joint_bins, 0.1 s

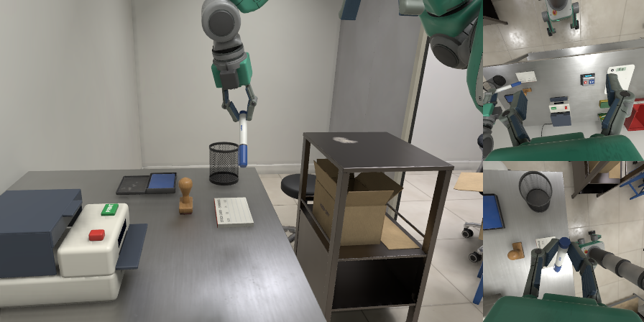R joints 135 -12 -17 95 3 -58 -77, 483 -380 1111, -28 -27 -92, -90 41 16, 17. L joints 146 0 61 88 -31 -76 65, 400 -34 1304, 0 0 -100, 0 100 0, 116. Torso joints 437. Camera 667 404 1280, -22 -92 -33, -97 22 3

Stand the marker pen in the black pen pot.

125 129 123 123 119 120 139 0 128 128 128 128 128 128 128 255 128
